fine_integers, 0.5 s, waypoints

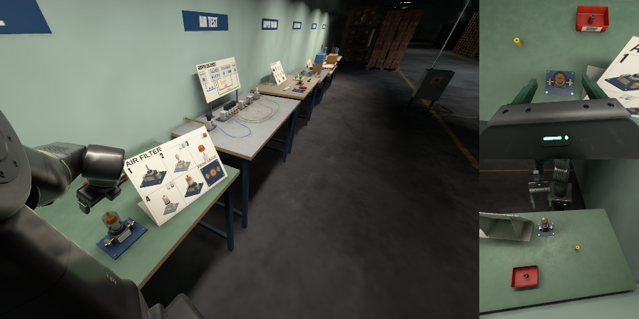R 473 -102 244, 58 16 -80, 30 -95 4, 90. Base. Camera -115 -68 677, 51 -63 -58, -77 -63 0
47287,-10171,24381,-28804,-4638,-9774,9011,0,0,0

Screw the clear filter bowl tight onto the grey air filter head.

46576,-10379,25561,-27894,-3758,-11526,9011,0,9,-2
